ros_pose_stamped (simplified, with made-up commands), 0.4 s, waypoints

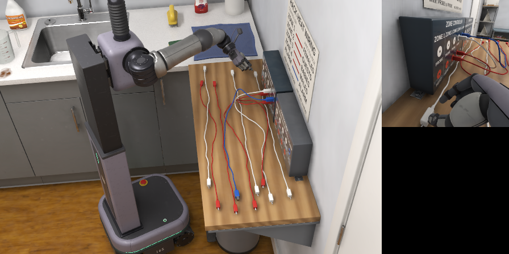R 613 -67 51, 65 -28 -71, -39 -92 0, 12, tips 12 22 105, 13 57 105, 6 36 62, -8 34 56. Base. Camera -377 -1566 1328, 30 67 -68, 89 -45 -5
pose: {position: {x: 0.6133, y: -0.0669, z: 0.0514}, orientation: {x: 0.906, y: -0.184, z: 0.374, w: 0.078}}
gripper: {position: 0.0117}
thumb: {thumb_x: 0.0123, thumb_y: 0.0223, thumb_z: 0.1050}
index: {index_x: 0.0126, index_y: 0.0568, index_z: 0.1055}
middle: {middle_x: 0.0056, middle_y: 0.0364, middle_z: 0.0623}
ring: {ring_x: -0.0085, ring_y: 0.0339, ring_z: 0.0556}
base: {forward: 0.0000, left: 0.0000, turn_left: 0.000}

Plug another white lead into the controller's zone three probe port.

pose: {position: {x: 0.6235, y: -0.0726, z: 0.0441}, orientation: {x: 0.905, y: -0.185, z: 0.376, w: 0.074}}
gripper: {position: 0.0024}
thumb: {thumb_x: 0.0124, thumb_y: 0.0293, thumb_z: 0.1050}
index: {index_x: 0.0126, index_y: 0.0503, index_z: 0.1055}
middle: {middle_x: 0.0055, middle_y: 0.0364, middle_z: 0.0617}
ring: {ring_x: -0.0084, ring_y: 0.0338, ring_z: 0.0557}
base: {forward: 0.0000, left: 0.0001, turn_left: 0.000}
